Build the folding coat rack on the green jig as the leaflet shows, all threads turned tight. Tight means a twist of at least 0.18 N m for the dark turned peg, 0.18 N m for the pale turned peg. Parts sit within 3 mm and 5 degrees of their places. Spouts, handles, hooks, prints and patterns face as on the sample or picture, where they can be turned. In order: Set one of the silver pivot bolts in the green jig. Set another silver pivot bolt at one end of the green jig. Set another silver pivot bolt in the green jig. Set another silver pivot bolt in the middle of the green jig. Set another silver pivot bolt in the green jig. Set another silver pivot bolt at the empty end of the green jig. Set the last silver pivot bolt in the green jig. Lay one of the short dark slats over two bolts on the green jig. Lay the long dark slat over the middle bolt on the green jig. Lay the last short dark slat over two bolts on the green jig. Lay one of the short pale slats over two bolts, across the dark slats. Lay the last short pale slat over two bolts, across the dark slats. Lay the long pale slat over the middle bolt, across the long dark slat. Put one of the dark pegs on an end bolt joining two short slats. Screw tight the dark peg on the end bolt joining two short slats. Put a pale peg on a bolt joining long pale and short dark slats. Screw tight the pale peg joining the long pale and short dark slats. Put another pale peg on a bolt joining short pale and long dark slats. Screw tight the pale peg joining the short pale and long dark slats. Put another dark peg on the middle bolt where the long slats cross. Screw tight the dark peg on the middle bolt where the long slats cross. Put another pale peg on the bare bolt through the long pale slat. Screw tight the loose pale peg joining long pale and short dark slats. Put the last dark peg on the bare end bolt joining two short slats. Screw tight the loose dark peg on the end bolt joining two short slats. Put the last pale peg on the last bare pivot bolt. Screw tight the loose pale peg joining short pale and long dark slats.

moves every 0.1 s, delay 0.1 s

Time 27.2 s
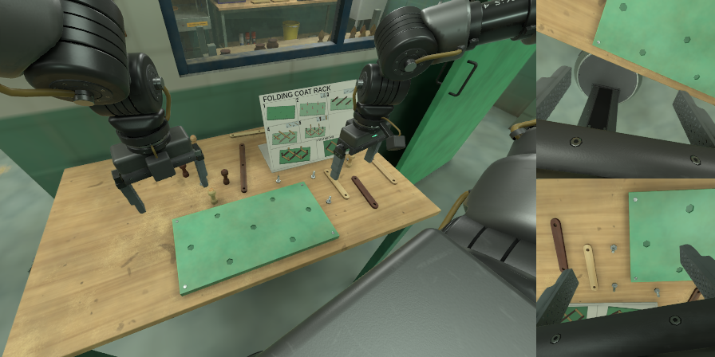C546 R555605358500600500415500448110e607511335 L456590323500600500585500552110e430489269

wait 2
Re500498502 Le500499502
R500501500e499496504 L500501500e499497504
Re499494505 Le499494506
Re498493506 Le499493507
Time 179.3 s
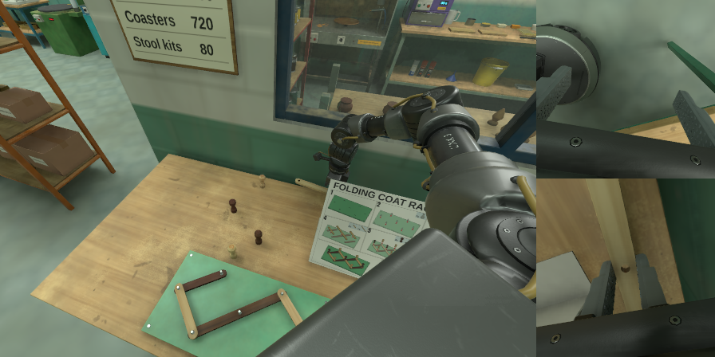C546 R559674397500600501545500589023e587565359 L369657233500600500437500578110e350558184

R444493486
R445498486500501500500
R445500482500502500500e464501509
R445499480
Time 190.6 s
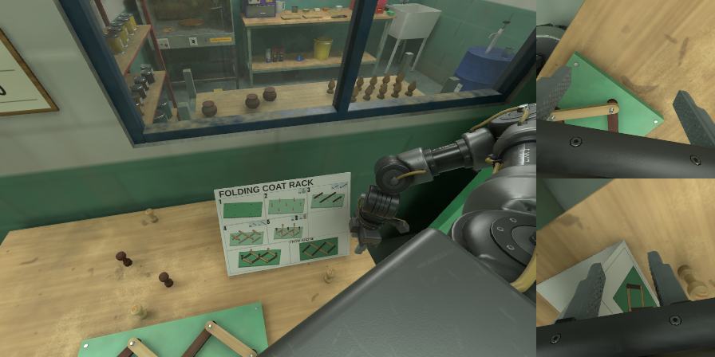C546 R575673343500600499485499401047e620564338 L369657233500600500437500578110e350558184

R531500548501516499500
R523500553500512499500
R517500555500512499500
R507500557500512500500
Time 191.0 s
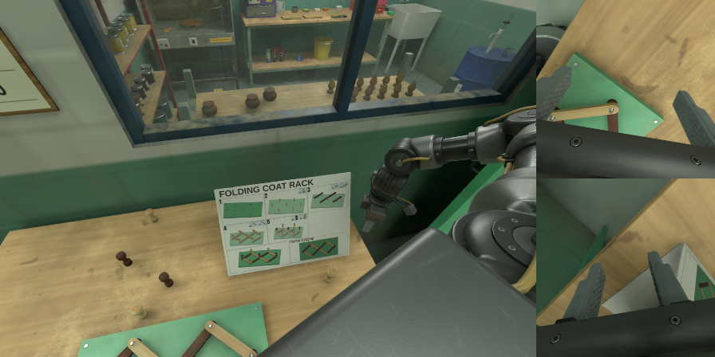C546 R587673363500600499463499407047e624563334 L369657233500600500437500578110e350558184

R498500557500515500500e471502526
R487500557501522499500
R479500554501529499500
R472500550501533499500
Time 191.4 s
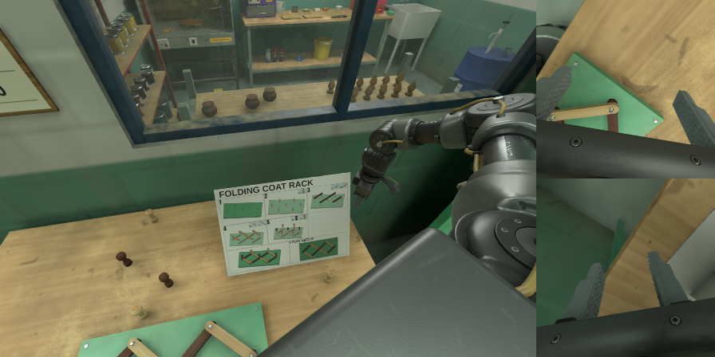C546 R585673386500600499440499420047e612564344 L369657233500600500437500578110e350558184

R467500548500534499500
R464500545500534500500
R462500543501533500500
R463500538504529501500
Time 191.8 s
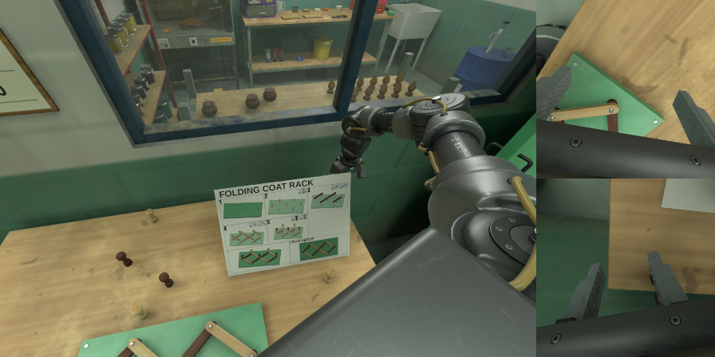C546 R572673405499600499409499458047e592570356 L369657233500600500437500578110e350558184

R465500532508523501500
R474500523508516501500e482503504
R482500514506510501500
R492499507504505500500
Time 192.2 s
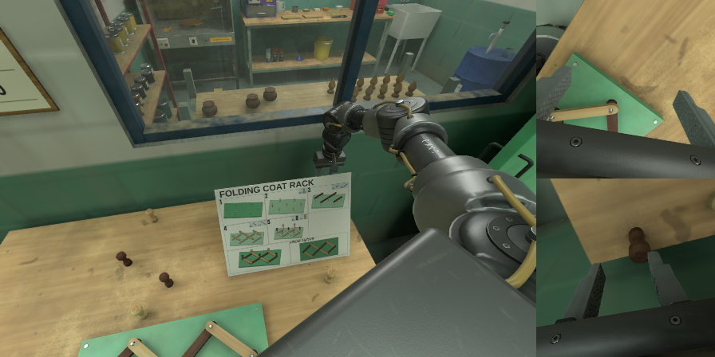C546 R559673417499600508401500486047e577574360 L369657233500600500438500578110e350557184

hold
hold
R500500500
hold
R497502498
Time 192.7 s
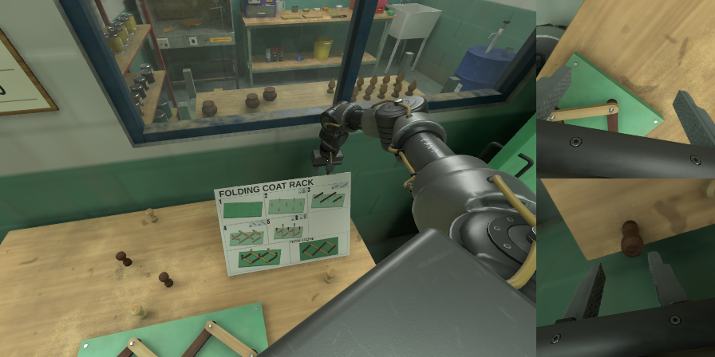C546 R557673419499599510401501489047e576574361 L369657233500600500437500578110e350558184

R493507496500500501500
R492514496
R496522497
R499523499
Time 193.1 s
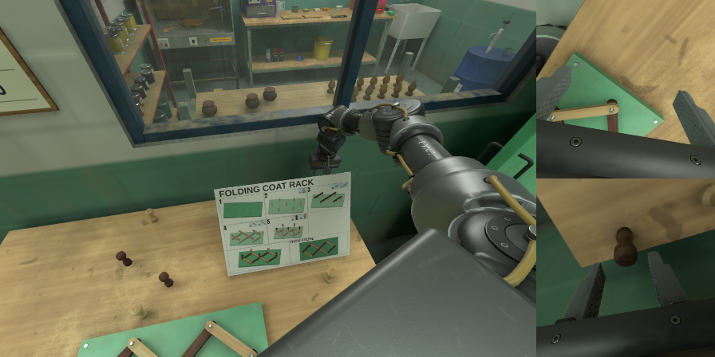C546 R555677417499599510401500489047e575576360 L369657233500600500437500578110e350558184

R500519500
R500511500
R500505500
hold
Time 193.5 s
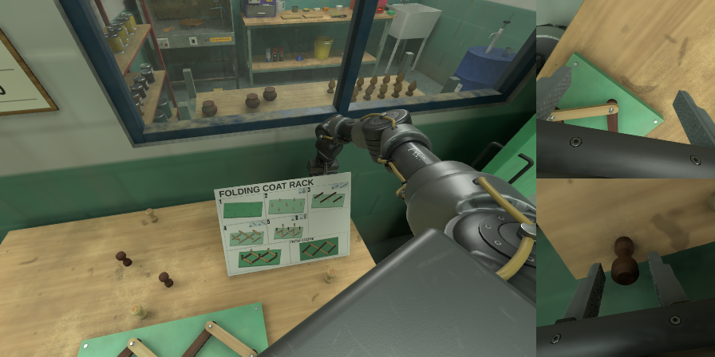C546 R555683417499599510401500489047e571581360 L369657233500600500437500578110e350558184

hold
R501500500500500500460
R501500500500500500460
R500500500500500500460
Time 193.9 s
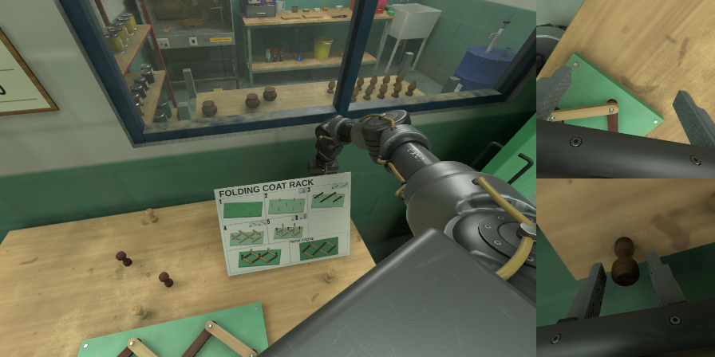C546 R555684417498599510401500489037e571582360 L369657233500600500437500578110e350558184

R500499500500500500470
hold
hold
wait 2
R500492500500499500500
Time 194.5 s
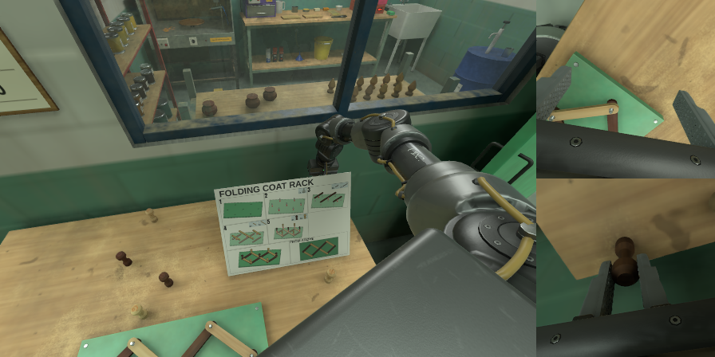C546 R555683417499599510401500489025e571582360 L369657233500600500437500578110e350558184

R500482500500497500500
R500467500500494500500
R503458500500490500500
R512456499500486500500
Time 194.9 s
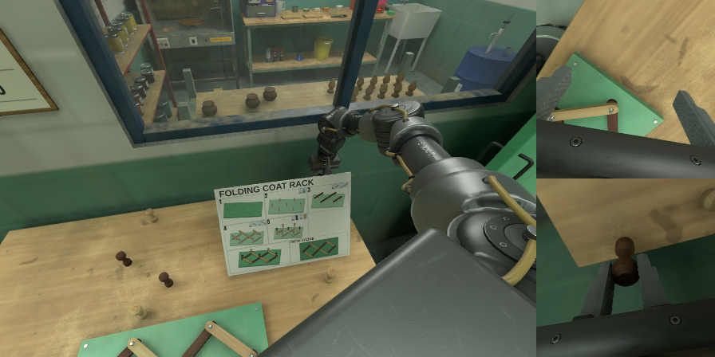C546 R555674417498599510401500483025e575577360 L369657233500600500437500578110e350558184

R522463497500482500500e529470496
R529478489500473500500
R530492481499464500500
R528500477499459500500
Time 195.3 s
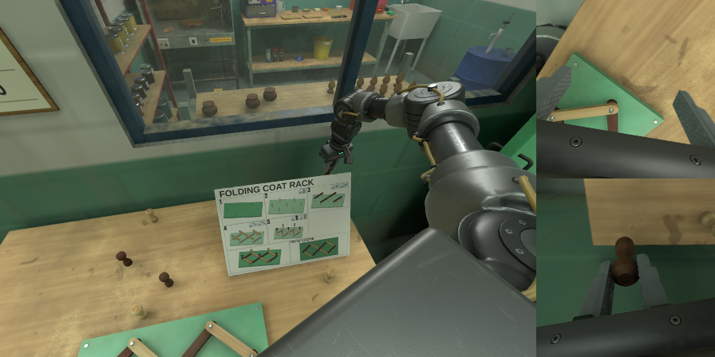C546 R564662414495599509412500453025e588565359 L369657233500600500437500578110e350558184

R522500478500458500500
R518500479500458500500
R517500479500458500500
R517500479500459500500e517492491
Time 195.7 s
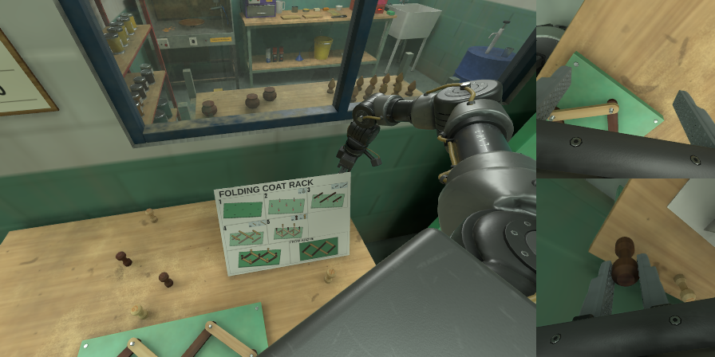C546 R574662404491599504461500408025e601561352 L369657233500600500437500578110e350558184

R517500478500459500500e516492490
R517500477500459500500e516495490
R517500476500458500500e517499489
R518500472500458500500e519497487
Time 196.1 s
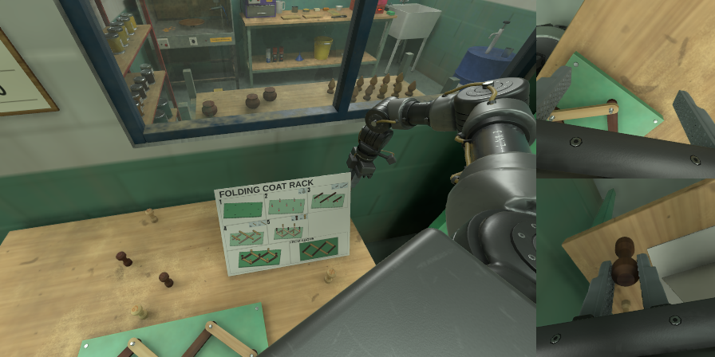C546 R580662396490599499510500401025e606560349 L369657233500600500437500578110e350558184

R518500467499458500500e521499484
R516499463499458500500
R512499461500458500500
R506499458500458500500
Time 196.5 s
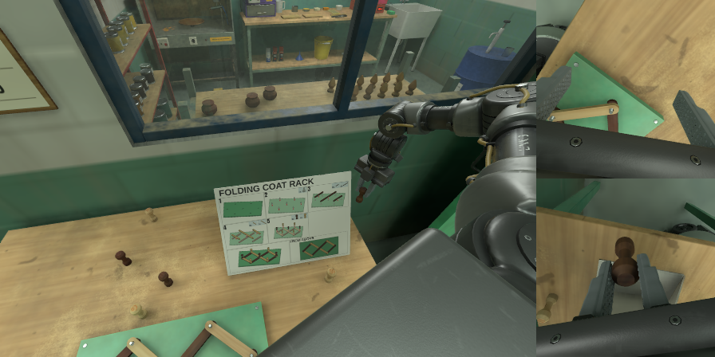C546 R587661380493599493571500429025e617558341 L369656233500600500438500578110e350557183

R501500454500459500500
R494500450499459500500
R488500446499459500500
R481500445499459500500
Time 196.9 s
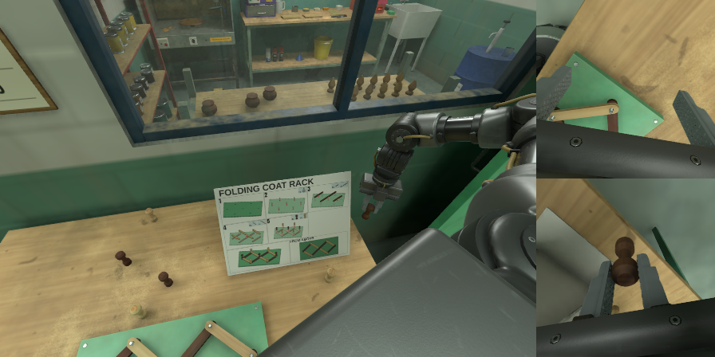C546 R585661360498599490598500481025e624558334 L369656233500600500437500578110e350557184

R475499447500461501500
R467499453500467501500
R460500458499474500500
R454500463499481500500
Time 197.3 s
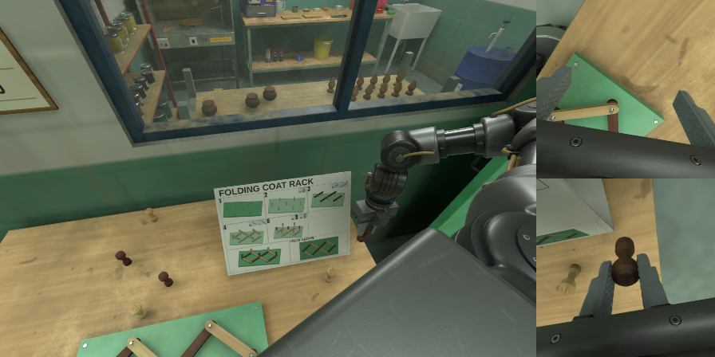C546 R572661340503599490596500529025e620559338 L369656233500600500437500578110e350557184

R450500468499486500500
R448500472499489501500
R447500474499489501500
R447500475500489500500
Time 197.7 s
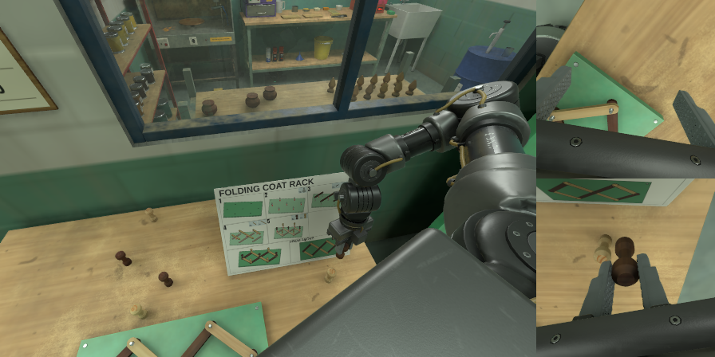C546 R552661328505599490589500546025e598563354 L369656233500600500437500578110e350557184

R446500474500489500500
R446499475500489500500
R446499475500489500500e412505514
R447500473500489501500e409500505
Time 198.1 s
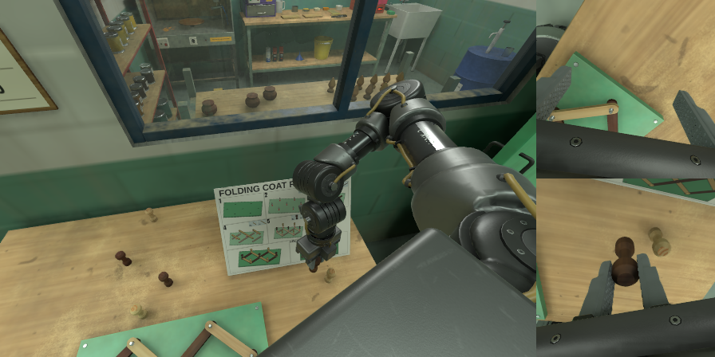C546 R530661318507599491580500559025e563568364 L369656233500600500437500578110e350557184

R448500471500489501500
R452500467500488500500
R455499462499485500500
R461499457500475500500e418507473
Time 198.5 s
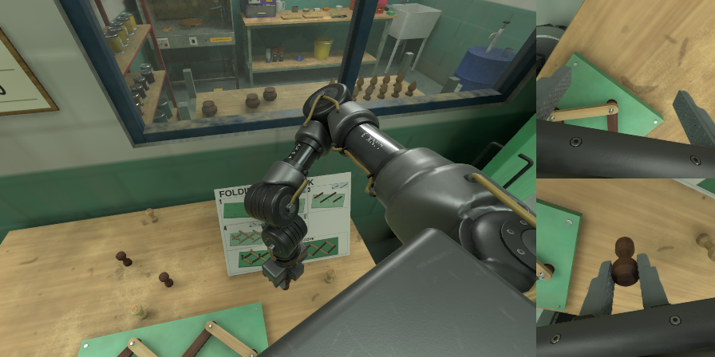C546 R512662307508599493571500571025e536569362 L369657233500600500437500578110e350558184

R466499454500465501500e413496462
R473500451500459501500e415494453
R478500450500459500500
R482499451500462500500
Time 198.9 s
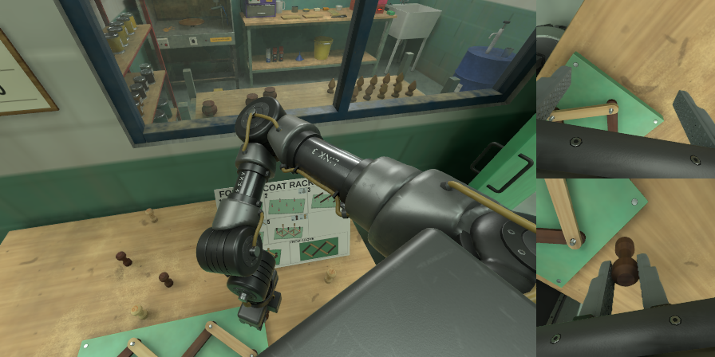C546 R498662285510599498521500598025e494569342 L369657233500600500437500578110e351558184

R486499457500467500500
R490500468500475500500
R494500479500483500500
R497500490499492500500
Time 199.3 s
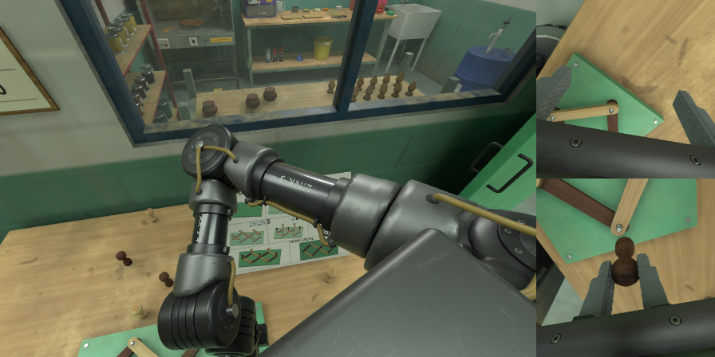C546 R493661272510599502486500599025e481571328 L369657233500600500437500578110e350558184

hold
hold
hold
hold
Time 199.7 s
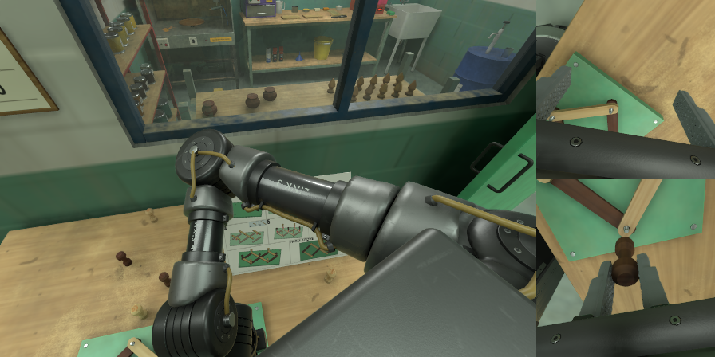C546 R492661270510599501482501598025e479571325 L369657233500600500437500578110e350558184

R499507502501500500500
R498514503
R499521503
R500523502500500501500
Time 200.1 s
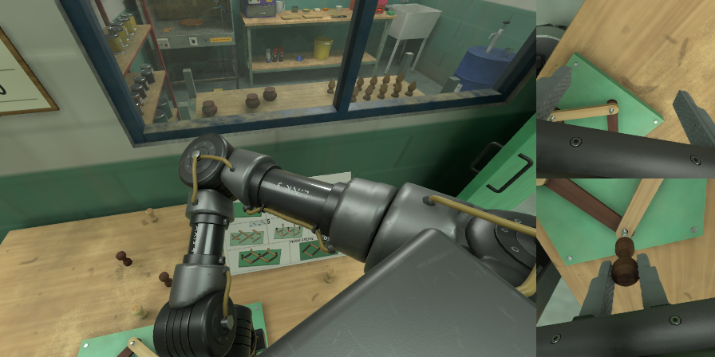C546 R492665271511599502482500598025e479574325 L369657233500600500437500578110e350558184

R500519501
R500512500
R500508499
R500507500
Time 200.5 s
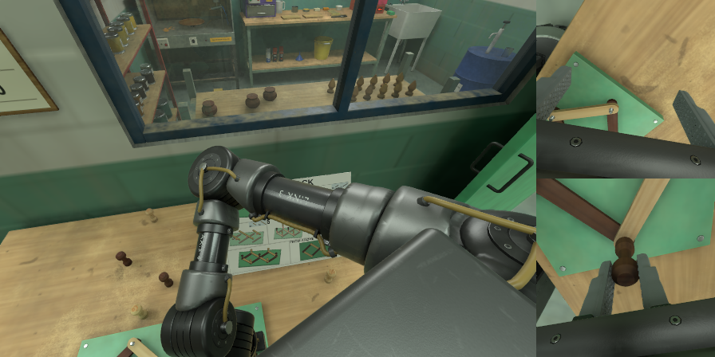C546 R492673271510599502482500598025e482581325 L369657233500600500437500578110e350558184

hold
hold
hold
R500500500501500500511
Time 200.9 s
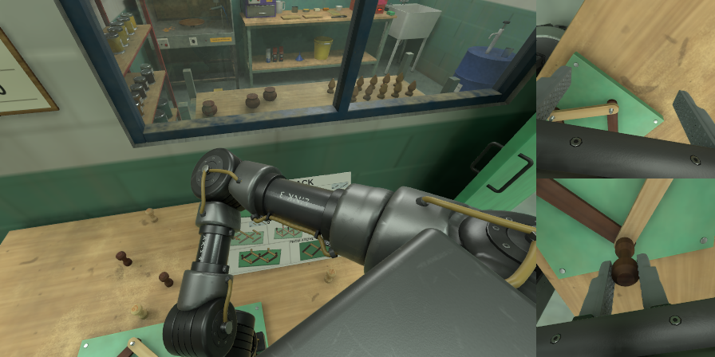C546 R492674271510599501482500598025e482582326 L369657233500600500437500578110e350558184

hold
hold
hold
hold
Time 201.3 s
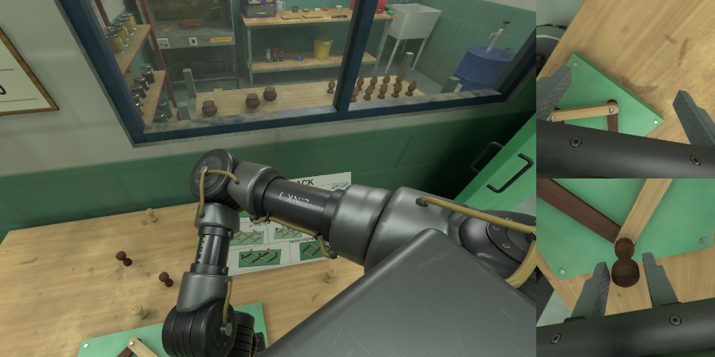C546 R492674271510599502482500598036e482582325 L369657233500600500437500578110e350558184

R501500500500500502500
R500500500499500503500
R500500500499500505500
R500500500499500506500
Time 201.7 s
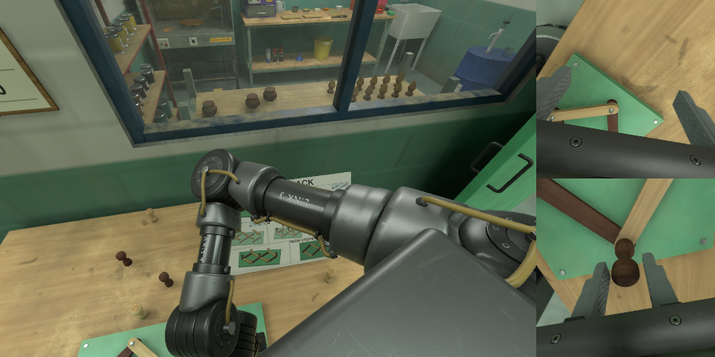C546 R492674271506600502482500598036e483582326 L369657233500600500437500578110e350558184

R500500500499500506500
R500500500499500504500
R500500500499500502500
hold
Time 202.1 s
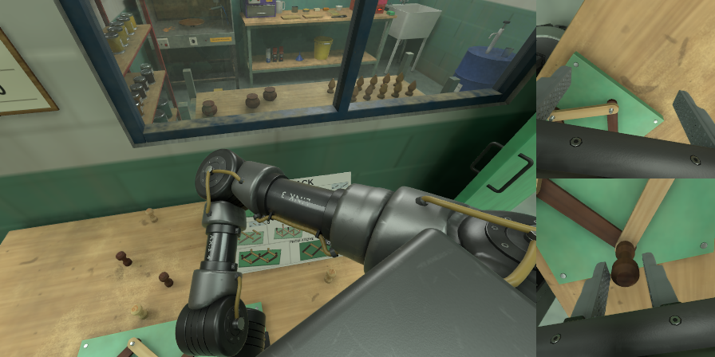C546 R492674271500600500482500598036e484583327 L369657233500600500437500578110e350558184

hold
hold
R500500500500523500464
R500500500500546500500e500499500
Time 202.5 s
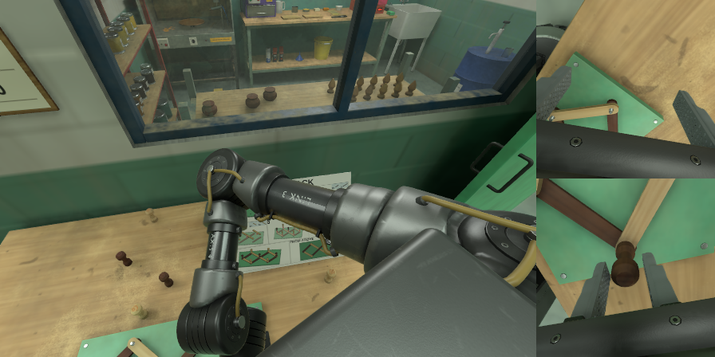C546 R492674271500600500492500600036e484583328 L369657233500600500437500578110e350558184

R501500500500558500500
R501500500500559500500
R500500500500559500500
R500500500500559500500
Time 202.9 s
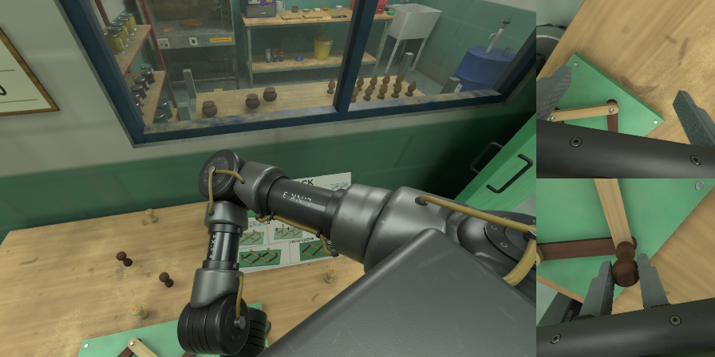C546 R492674271500600500560500580025e485584328 L369657233500600500437500578110e350558184

R500500500500559500500
R500500500500559500500e500500500
R500500500500559500500
R500500500500559500500
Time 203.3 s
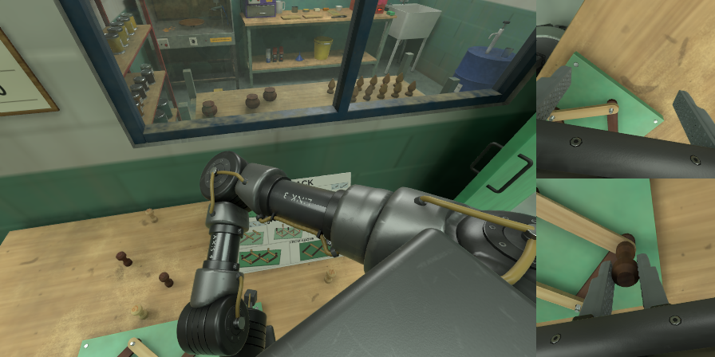C546 R492674271500600500600500499025e485585328 L369657233500600500437500578110e350558184

R500500500500559501500
R500500500500559501500
R500500501500558500500
R499500501500555500500e500500501
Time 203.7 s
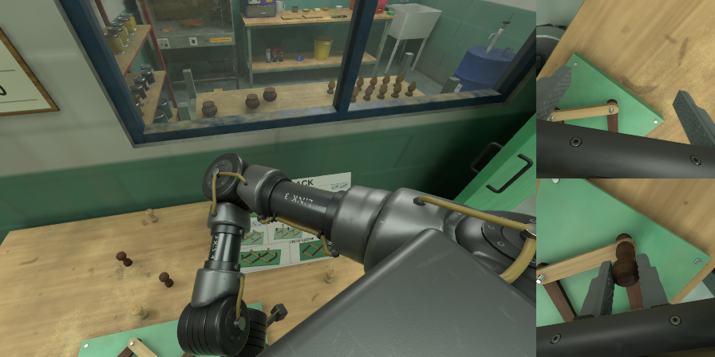C546 R492674271500600500574500433025e486587328 L369657233500600500437500578110e350558184

R500500501500536500500
hold
hold
R500500501501500501500
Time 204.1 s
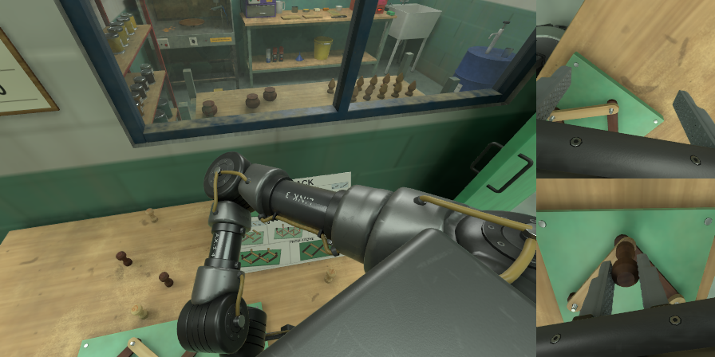C546 R492674271500600500540499408025e487587329 L369657233500600500437500578110e350558184

hold
hold
hold
R499500501501477500510
R499500501501454500509
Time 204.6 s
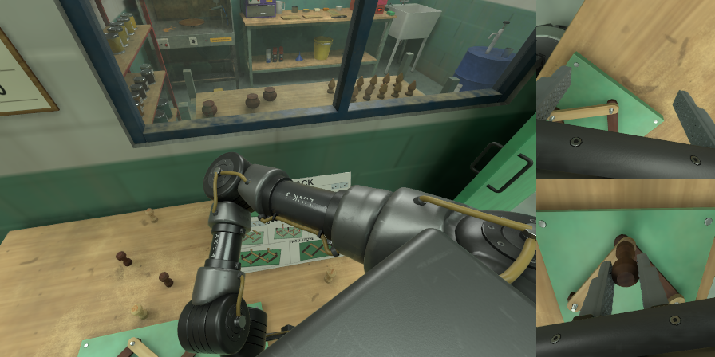C546 R492674271500600500542500409025e486587328 L369657233500600500437500578110e350558184

R500500500500442500500
R500500500500441501500
R500500500500441501500e497495498
R500500500501441500500
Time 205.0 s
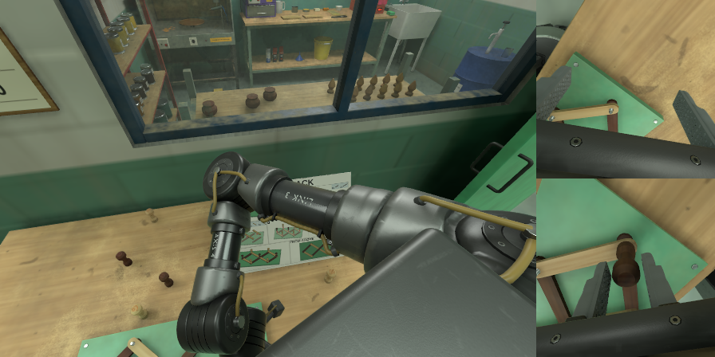C546 R492674271500600500595500467034e486586328 L369657233500600500437500578110e350558184

R500500500501442500500
R501500500500441500500
R501499500500441500500
R501500500500441500500
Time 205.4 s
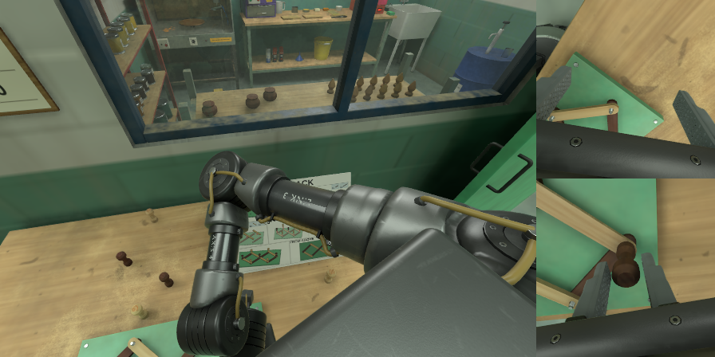C546 R492674271500600500592500539034e485585328 L369657233500600500437500578110e350558184

R500500500500441500500
R500500500500442500500e498496500
R500500500500441500500
R500500500500441500500
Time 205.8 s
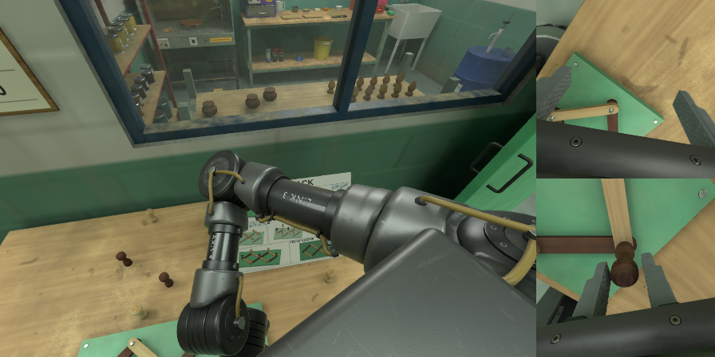C546 R492674271500600500523500597034e484584327 L369657233500600500437500578110e350558184

R500500500500442500500
R500500500500442500500
R500500500500441500500e497496499
R500499500500441500500
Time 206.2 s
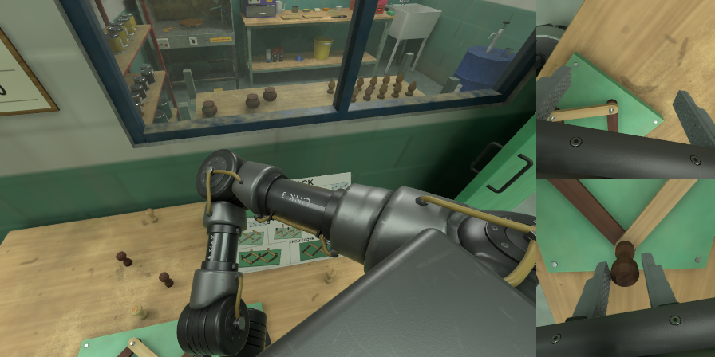C546 R492674271500600500444500583034e483583327 L369657233500600500437500578110e350558184

R500499500500442500500
R501500500500441500500
R501501500500441500500
R501500500500442500500e498496499
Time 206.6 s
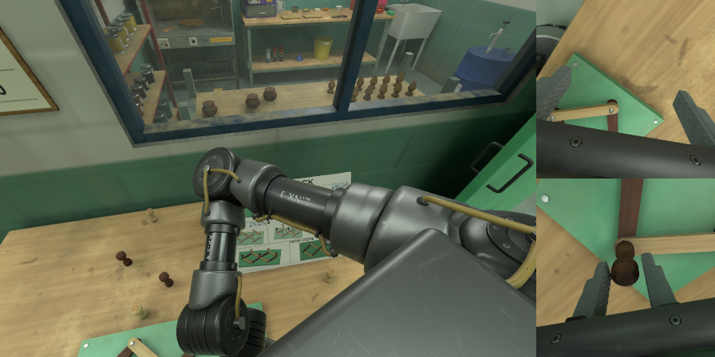C546 R492674271500600500401500514034e483582327 L369657233500600500437500578110e350558184

R500500500500441500500
R500500500500441500500
R500500500500441500500e505507503
R500499500500449500466
